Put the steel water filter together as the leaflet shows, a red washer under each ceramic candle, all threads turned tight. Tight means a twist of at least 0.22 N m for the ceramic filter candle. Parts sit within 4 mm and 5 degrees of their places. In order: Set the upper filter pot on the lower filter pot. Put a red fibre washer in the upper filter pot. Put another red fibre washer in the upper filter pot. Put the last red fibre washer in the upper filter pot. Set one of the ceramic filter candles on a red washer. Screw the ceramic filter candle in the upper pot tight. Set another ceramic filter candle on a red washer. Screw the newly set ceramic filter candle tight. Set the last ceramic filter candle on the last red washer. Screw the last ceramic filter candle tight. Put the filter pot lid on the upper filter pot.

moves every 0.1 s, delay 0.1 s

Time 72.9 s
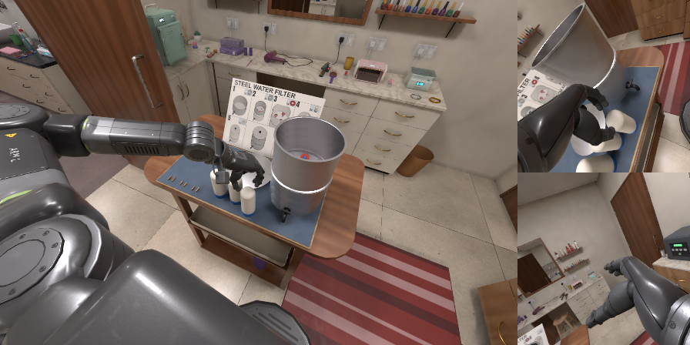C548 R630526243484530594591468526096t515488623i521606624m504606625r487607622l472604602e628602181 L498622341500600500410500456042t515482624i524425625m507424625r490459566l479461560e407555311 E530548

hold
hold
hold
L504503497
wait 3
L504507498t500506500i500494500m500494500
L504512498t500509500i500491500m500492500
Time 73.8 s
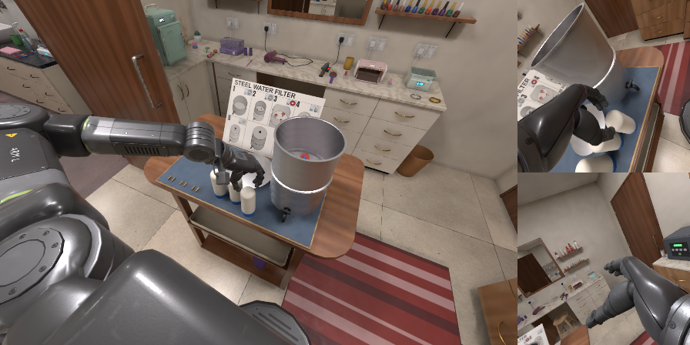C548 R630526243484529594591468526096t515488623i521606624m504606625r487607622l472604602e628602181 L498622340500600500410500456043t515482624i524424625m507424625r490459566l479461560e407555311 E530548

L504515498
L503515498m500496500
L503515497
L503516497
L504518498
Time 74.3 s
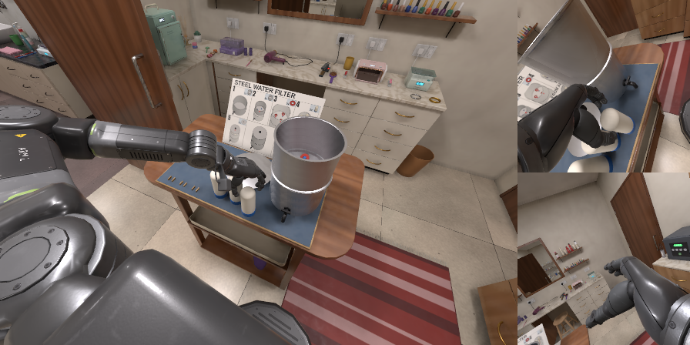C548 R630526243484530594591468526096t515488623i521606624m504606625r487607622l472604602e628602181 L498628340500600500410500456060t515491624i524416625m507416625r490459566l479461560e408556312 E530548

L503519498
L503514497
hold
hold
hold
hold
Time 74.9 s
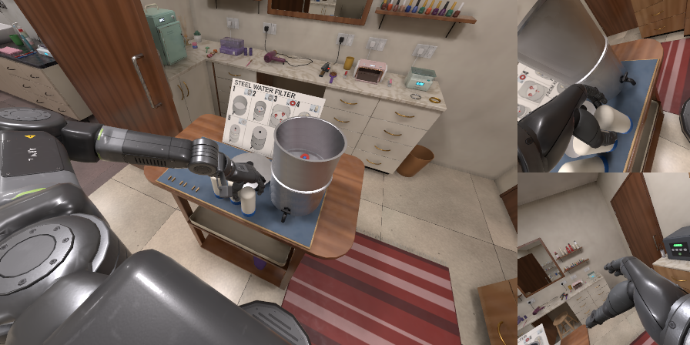C548 R630526243484530594591468526096t515488623i521606624m504606625r487607622l472604602e628602181 L498633340500600500410500456060t515491624i524416625m507416625r490459566l479461560e409558313 E530548

hold
L503502498
hold
L503502498
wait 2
Lt500493500i500505500m500505500
hold
Li500505500m500505500
Lt500496500i500505500m500505500
Lt500497500i500505500m500505500
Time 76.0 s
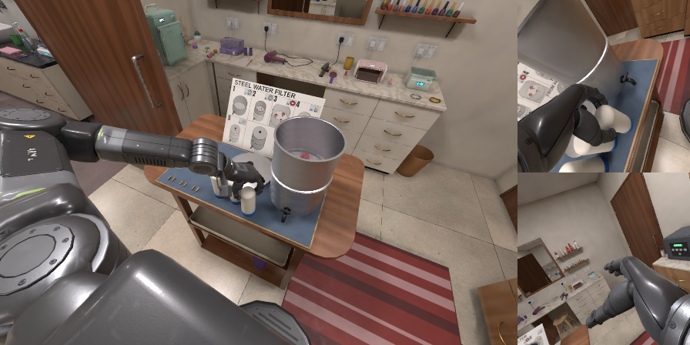C548 R630526243484530594591468526096t515488623i521606624m504606625r487607622l472604602e628602181 L498633340500600500410500456049t515485624i524420625m507420625r490459566l479461560e409558313 E530548

Lt500501500i500505500m500505500
Li500505500m499500500
Lt500493499i499502500m500503499r500500499
Lt501482497i499505499m500506498r500500497l500500498
Lt502476495i499508498m500510497l501500497
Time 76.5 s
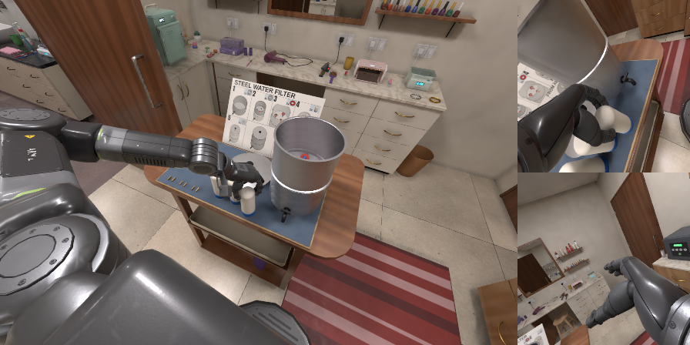C548 R630526243484530594591468526096t515488623i521606624m504606625r487607622l472604602e628602181 L498633340500600500410500456044t515484624i524425625m506424625r490459566l479461559e409558313 E530548

Lt501479496i499509498r500500497
Lt501479496i499511498m500512497r500500497l501499497
Lr500500497
Lr500500497l500500498
Lr500500497l500500498
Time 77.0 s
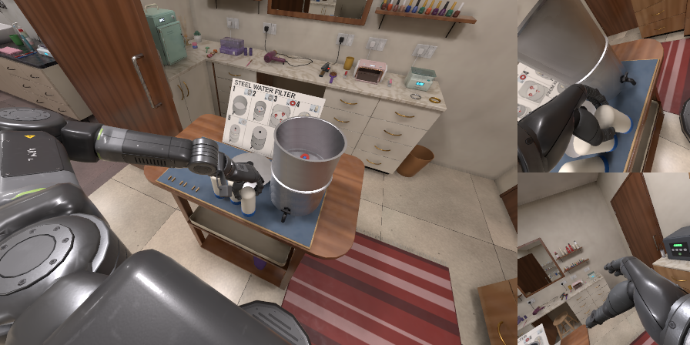C548 R630526243484530594591468526096t515488623i521606624m504606625r487607622l472604602e628602181 L498633340500600500410500456042t515482624i524425625m507425625r490460561l479460555e409558313 E530548

hold
L503500497m499511497r500499497l500499498
L503495497
L504484498500498500500
L505470497500495500500r500499498l500499499
L506458496499490501500
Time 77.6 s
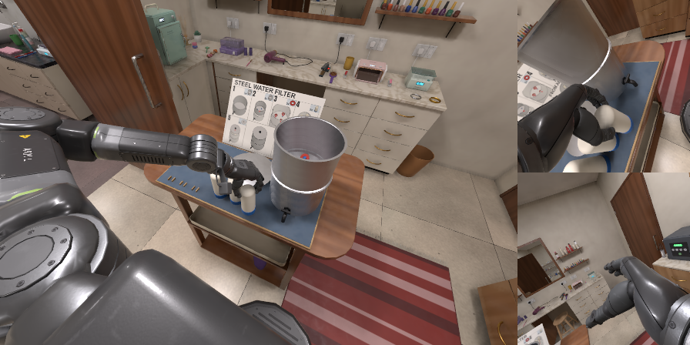C548 R630526243484530594591468526096t515488623i521606624m504606625r487607622l472604602e628602181 L498629340500600500411500454042t515482624i524425625m506425625r490459557l479460552e409557312 E530548

L508450495498486503500
L511446494498483504500r499499499l500499499
L512446494497482504500e498487497
L513447496497482504500e500484499
L514448498497482504500
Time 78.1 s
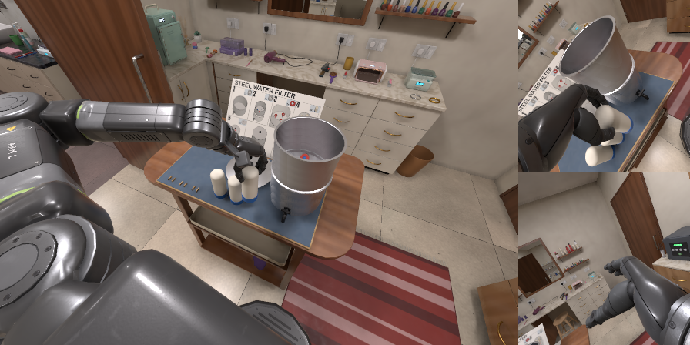C548 R630526243484529594591468526096t515488623i521606624m504606625r487607622l472604602e628602181 L501604339497600497426496433042t515482624i524425625m506425625r490457556l478458551e410553314 E530548

L514450498497482503500
L515448498497481502500
L515451500498481502500
L516452501499481501500
L517454503500481500500e506481499
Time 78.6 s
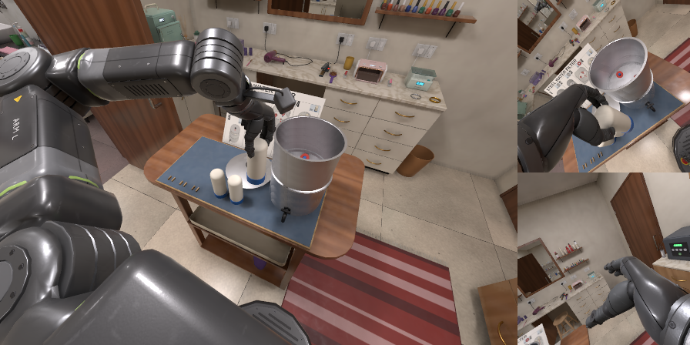C548 R630526243484530594591468526096t515488623i521606624m504606625r487607622l472604602e628601181 L506578338495600492451491413042t515482624i524425625m506425625r489457556l478458551e423539323 E530548

L518456504501480500500e506481499
L519459506502481500500e508481498
L521462509503481500500
L524468514503481500500
L526475519503481500500
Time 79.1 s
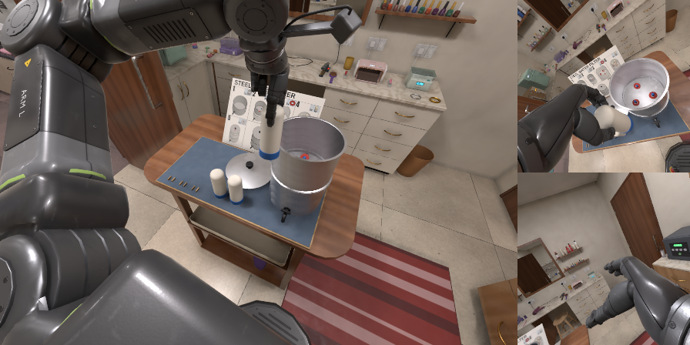C548 R629526243484530594591468526096t515488623i521606624m504606625r487607622l472604602e628602181 L514557341499600494483494402042t515482624i524425625m506425625r489457556l478458551e439524327 E530548

L527487523503481500500e510491499
L526499526503481500500e508492498
L524510526503481500500e507497500
L521516524503482500500e505504503
L517517520502484500500e502503502
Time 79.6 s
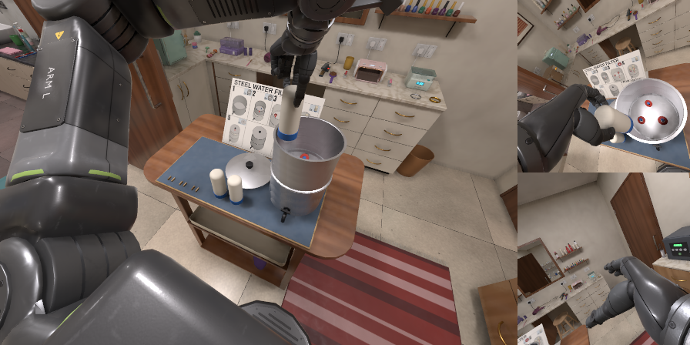C548 R629526243484530594591468526096t515488623i521606624m504606625r487607622l472604602e628601181 L525554352500600498512498401042t515482624i524425625m506425625r489457556l478458551e456516327 E530548

L513514516501487500500e496501500
L509508510501491500500
hold
hold
hold
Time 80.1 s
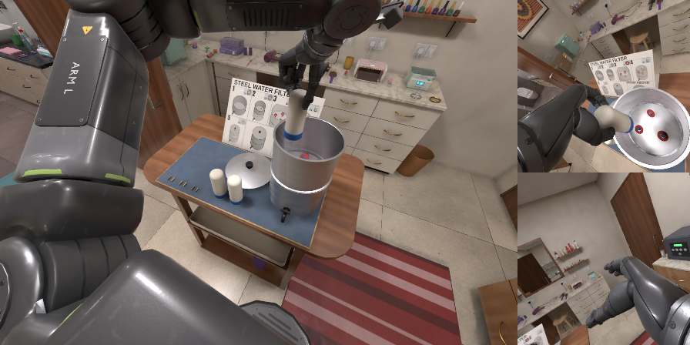C548 R629526243484530594591468526096t515488623i521606624m504606625r487607622l472604602e628601180 L530560359500600500532500405042t515482624i524425625m506425625r489457556l478458551e466514327 E530548

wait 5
L502499499
hold
hold
L503513499
L503528499
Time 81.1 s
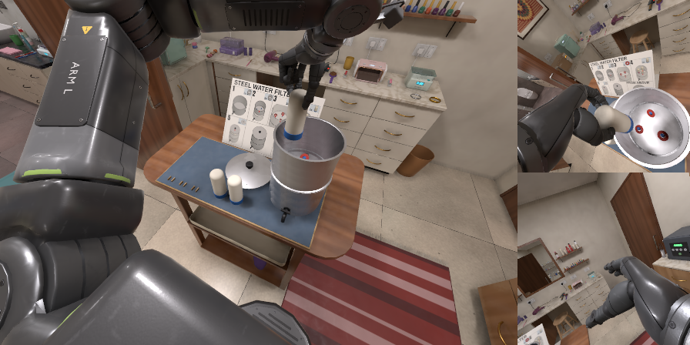C548 R629526243484530594591468526096t515488623i521606624m504606625r487607622l472604602e628601180 L530559359500600500532500405042t515482624i524425625m506425625r489457556l478458551e466514327 E530548

L503544499499500500500
L502550500
L502553500e477526510
L502550500e479522508
L502541499e479520507
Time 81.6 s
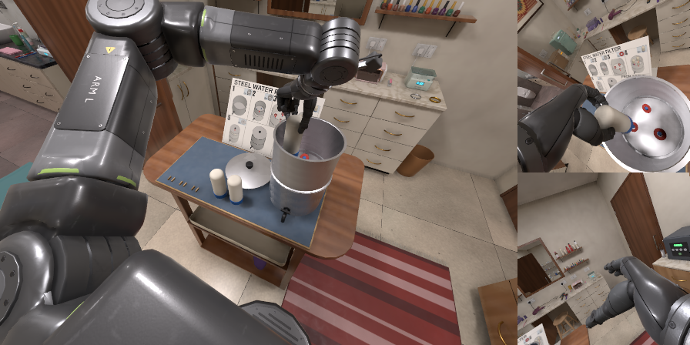C548 R629526243484530594591468526096t515488623i521606624m504606625r487607622l472604602e628601180 L530577359500600499532499405042t515482624i524425625m506425625r489457556l478458551e466523331 E530548

L501528499
L501518499
L501513499
L502510499
L501509500500504500500
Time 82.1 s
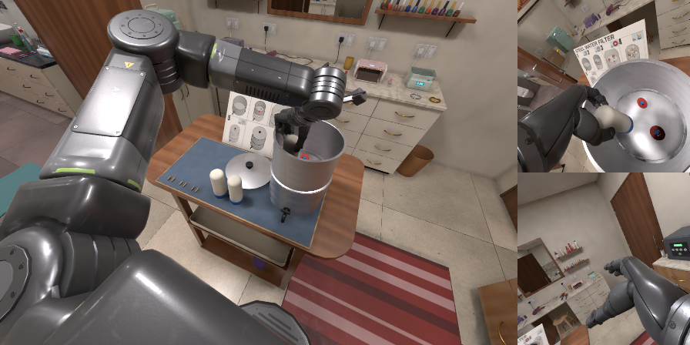C548 R629526243484530594591468526096t515488623i521606624m504606625r487607622l472604602e628602181 L530594359500600499532499405042t515482624i524425625m506425625r489457556l478458551e467530334 E530548

L501506500500523500500
L501502500500544500500e435507496
L501502499500557499500
L501502499500557499500
L501501499501538499500
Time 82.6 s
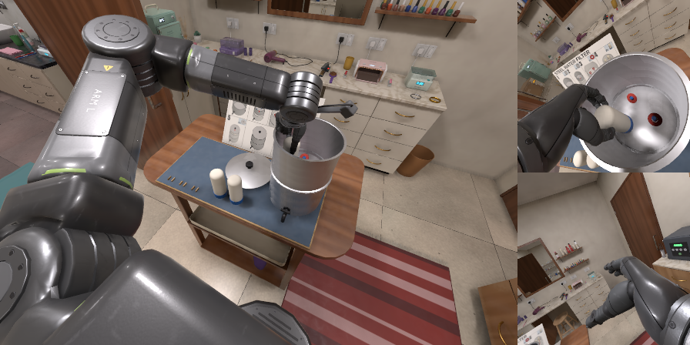C548 R629526243484530594591468526096t515488623i521606624m504606625r487607622l472604602e628601181 L530595359500600499483499402042t515482624i524426625m506425625r489457556l478458551e454531333 E530548

hold
L502502500500503500500t499478495r500499500
hold
L502501500
L502502500t500489498i499505499m500505499
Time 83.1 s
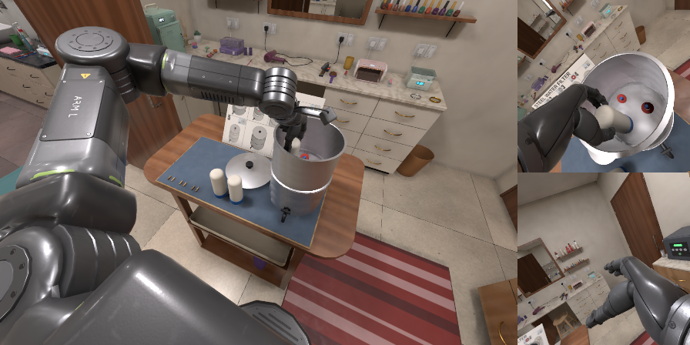C548 R629526243484529594591468526096t515488623i521606624m504606625r487607622l472604602e628601181 L530595359500600500451500413042t515482624i524426625m506425625r490457556l478458551e446534332 E530548

Lt501500500i500501500m500501500r500501500
L502501500t501501500i500499500m500499500
Lt500501500i500498500m500498500
L502498499t500501500i500497500m500498500e478501494
L502492499t500502500i500497500m500497500
